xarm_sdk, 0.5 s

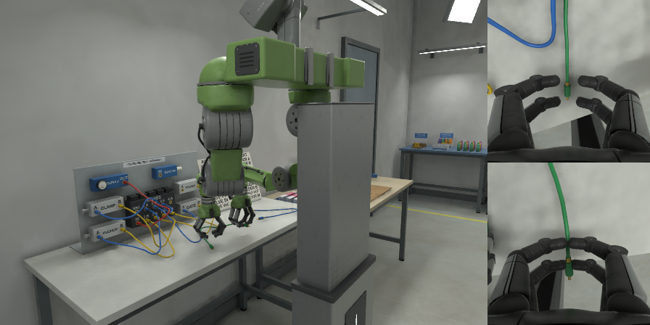R 473 -298 55, 0 -1 -100, -16 -99 1, 0, tips 19 -9 132, 18 7 131, -18 11 129, -18 -12 130. L 518 -142 41, -1 0 -100, -48 -88 0, 23, tips 19 19 131, 18 -20 130, -18 -20 131, -18 20 131. Base. Camera -472 783 578, 64 -75 -16, -76 -65 -2
right.set_servo_cartesian([473.1, -298.1, 54.7, 179.6, 0.1, -9.0])
right.set_gripper_position(0)
right.move_thumb(18.6, -8.7, 131.5)
right.move_index(18.4, 6.8, 131.4)
right.move_middle(-18.4, 10.6, 129.4)
right.move_ring(-18.4, -11.5, 129.6)
left.set_servo_cartesian([518.1, -142.2, 40.9, 179.9, 0.3, -28.9])
left.set_gripper_position(157)
left.move_thumb(18.7, 19.5, 130.9)
left.move_index(18.4, -19.8, 130.5)
left.move_middle(-18.4, -19.8, 130.6)
left.move_ring(-18.4, 19.6, 130.8)
base.move(0.0, 0.0, 0.0)

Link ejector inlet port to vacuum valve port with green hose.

right.set_servo_cartesian([473.0, -298.4, 54.7, 179.6, 0.0, -9.1])
right.move_thumb(18.5, 13.4, 112.7)
right.move_index(18.4, -24.9, 101.8)
right.move_middle(-18.4, -18.2, 105.6)
right.move_ring(-18.4, 18.1, 105.3)
left.set_servo_cartesian([518.5, -139.6, 0.2, 179.9, 0.3, -27.9])
left.set_gripper_position(147)
left.move_thumb(18.7, 18.8, 130.8)
left.move_index(18.4, -18.9, 130.5)
left.move_middle(-18.4, -19.0, 130.7)
left.move_ring(-18.4, 18.7, 130.9)
